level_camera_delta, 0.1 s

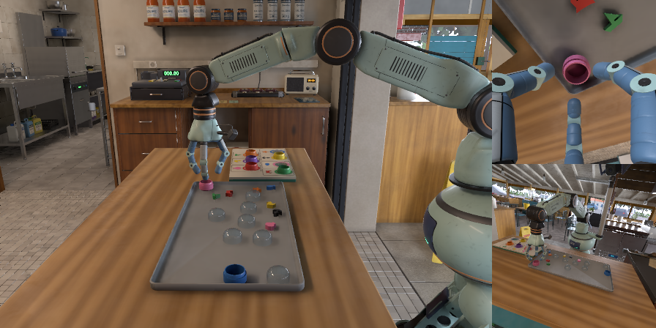R -112 331 1006, 0 100 0, -88 0 -48, 50, tips 0 -33 146, 29 16 147, -28 17 146. Base. Camera 389, 0 30 96, 100 1 0

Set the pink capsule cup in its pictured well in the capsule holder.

R499506500499504500501t500499500i500500500m500500500
